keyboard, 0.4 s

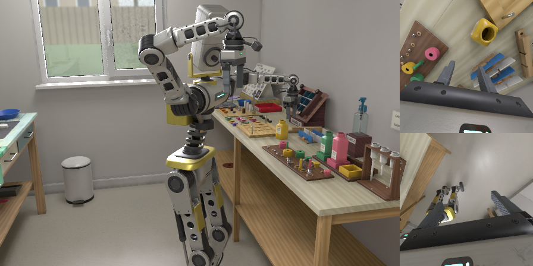R 107 204 1220, 0 100 0, -42 0 -91, 110. L 519 524 2095, 0 100 0, 70 0 71, 52. Base. Camera 1534, 0 28 96, 100 1 0

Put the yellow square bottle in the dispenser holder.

L> a27 f12 w67 q24
